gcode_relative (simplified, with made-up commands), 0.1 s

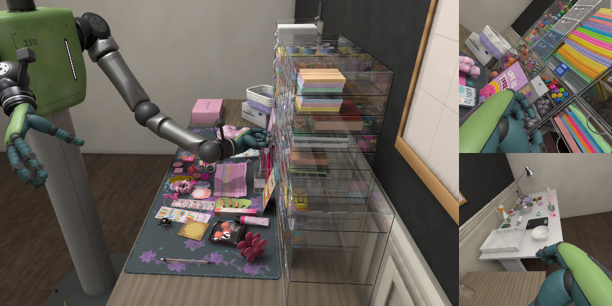R 500 -294 344, 72 25 -65, 25 -96 -10, 96, tips 15 -12 123, 21 106 124, 4 106 125, -13 107 122, -28 104 102. L 725 306 161, 94 33 -8, 32 -95 -4, 10, tips 18 -29 106, 18 -65 108, 6 -44 74, -10 -40 66, -22 -40 59. Camera 1064 -628 655, -42 77 -48, 89 46 -2

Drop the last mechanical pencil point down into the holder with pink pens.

T2 G91 G1 X-7.3 Y-3.2 Z9.2 A0.0 B0.0 C0.0 S10.4
